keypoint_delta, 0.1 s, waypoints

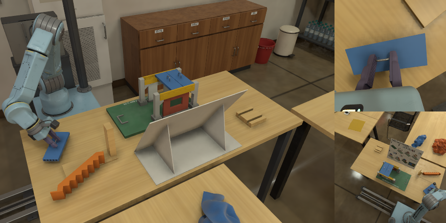R -435 761 784, 50 87 0, 1 -1 -100, 26. Base. Camera 809, 1 60 80, 100 -2 0

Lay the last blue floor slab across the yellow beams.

R504486504502498493502498511 B500500500
